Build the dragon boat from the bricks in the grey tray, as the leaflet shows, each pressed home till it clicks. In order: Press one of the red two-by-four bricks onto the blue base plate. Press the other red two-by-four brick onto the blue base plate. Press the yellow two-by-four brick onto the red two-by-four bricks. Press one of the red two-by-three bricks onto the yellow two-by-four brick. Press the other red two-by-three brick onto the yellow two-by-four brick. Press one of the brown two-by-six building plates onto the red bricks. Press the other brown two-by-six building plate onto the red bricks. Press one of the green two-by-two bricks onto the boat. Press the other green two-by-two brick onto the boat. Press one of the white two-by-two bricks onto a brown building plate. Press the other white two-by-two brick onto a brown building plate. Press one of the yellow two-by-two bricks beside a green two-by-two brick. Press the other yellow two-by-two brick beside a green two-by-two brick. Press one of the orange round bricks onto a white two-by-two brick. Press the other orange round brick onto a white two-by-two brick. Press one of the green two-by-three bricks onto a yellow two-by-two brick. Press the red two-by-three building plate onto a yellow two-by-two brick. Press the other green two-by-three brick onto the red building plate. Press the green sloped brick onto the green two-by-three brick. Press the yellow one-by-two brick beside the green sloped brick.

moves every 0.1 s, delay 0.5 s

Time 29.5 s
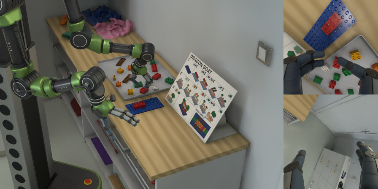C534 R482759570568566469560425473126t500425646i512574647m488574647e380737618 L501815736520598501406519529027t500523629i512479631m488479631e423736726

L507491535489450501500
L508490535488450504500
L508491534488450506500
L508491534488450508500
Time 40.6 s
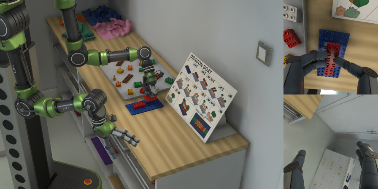C534 R482785570568566469561425473126t500425646i512574647m488574647e380762618 L511823722500600500545500411014t500516630i512485631m488485631e418762726

L498514499
L498510499
hold
L499502500
hold
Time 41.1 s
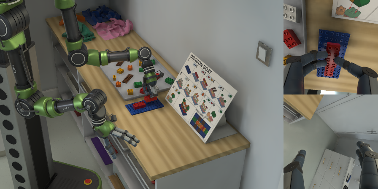C534 R482785570568566469560425473126t500425646i512574647m488574647e380762618 L511826722500600500545500411014t500516630i512485631m488485631e418762726

hold
hold
hold
L499500499
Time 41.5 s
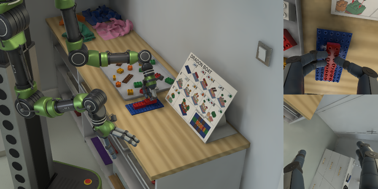C534 R482785570568566469560425473126t500425646i512574647m488574647e380762618 L511829721500600500545500411014t500516630i512485631m488485631e418762726

L498501499
L498502499500501500500
L498502500
L499502500
L499502500
L499503500
L498504500
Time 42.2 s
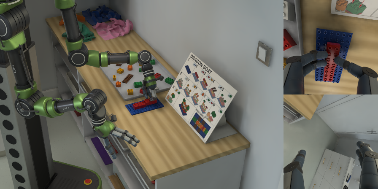C534 R482785570568566469560425473126t500425646i512574647m488574647e380762618 L511829721500600500545500411014t500516630i512485631m488485631e418762726

L497509501
L496514501500500501500t500494497m500505498
L495517501500500502500i500504499
L495519501t500494497i500504499
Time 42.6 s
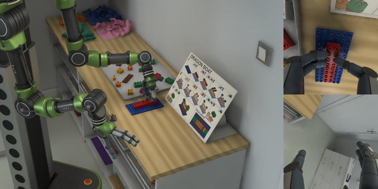C534 R482785570568566469560425473126t500425646i512574647m488574647e380762618 L511830721500600500544500410014t500516630i512485631m488485631e418762726

L494517501
hold
Li500505499
hold
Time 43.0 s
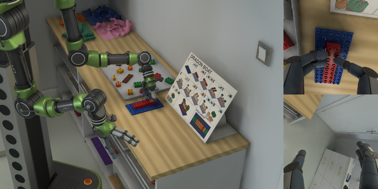C534 R481785570568566469560425473126t500425646i512574647m488574647e380762618 L511831721501600500544499410015t500517629i512485630m488485631e418762727

hold
L497507501500500501500t500497500i500503500m500503500
L499500500500500500500t500500501i500501500m500501500
L499497500t500502500i500499500m500499500
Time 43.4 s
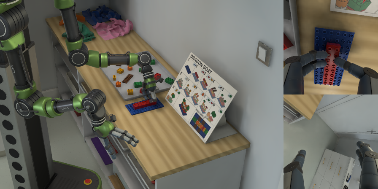C534 R481785570568566469560425473126t500425646i512574647m488574647e380762618 L511832721500600499544499410015t500516627i512485629m488484629e419762727

L499494500t500503500i500497500m500497500
L499491500t500503500
L499488500i500496500m500496500
L498482501t500502502i500497501m500497501
L498477505500499500500t500502502i500497501
L498474516500495500500
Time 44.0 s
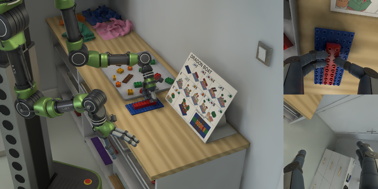C534 R482785570568566469561425473126t500425646i512574647m488574647e381762618 L511832721500600499544499410016t500517627i512484629m488484630e418762727

L497475529500491500500t500501501
L495480548500485500500m500499500
L493486565500480500500
L492490578500476500500
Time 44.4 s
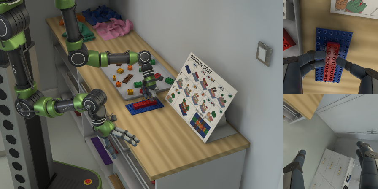C534 R482784570568566469560425473126t500425646i512574647m488574647e380762618 L510828721500600499544499410023t500520628i512480630m488480630e417762726

L491493584501474501500
L491494587501473501500
L491494588501473501500
L491494588501473500500
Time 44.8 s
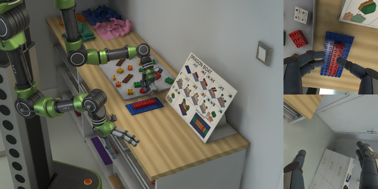C534 R482785570568566469561425473126t500425646i512574647m488574647e380762618 L510821729501600499551499414025t500522629i512479630m488479630e416762727

L491494588501474500500
L491494588501475500500
L491494589501476500500
L491494589501477500500
